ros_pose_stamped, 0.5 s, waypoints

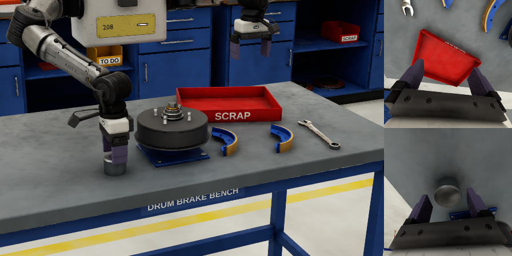R 660 -227 55, 0 0 -100, -100 2 0, 74. L 471 269 227, 0 0 -100, 0 -100 0, 94. Base. Camera 2049 -641 682, -85 39 -36, 41 91 1
right_pose: {position: {x: 0.6602, y: -0.2266, z: 0.0545}, orientation: {x: -0.699, y: 0.715, z: 0.002, w: 0.001}}
right_gripper: {position: 0.0743}
left_pose: {position: {x: 0.4708, y: 0.2685, z: 0.2275}, orientation: {x: 1.000, y: 0.000, z: 0.000, w: 0.000}}
left_gripper: {position: 0.0940}
base: {forward: 0.0000, left: 0.0000, turn_left: 0.000}

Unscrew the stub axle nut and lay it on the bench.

right_pose: {position: {x: 0.6429, y: -0.1724, z: 0.1471}, orientation: {x: -0.352, y: 0.936, z: 0.002, w: -0.001}}
right_gripper: {position: 0.0351}
left_pose: {position: {x: 0.4709, y: 0.2685, z: 0.2275}, orientation: {x: 1.000, y: 0.000, z: 0.000, w: 0.000}}
base: {forward: 0.0001, left: 0.0000, turn_left: 0.000}
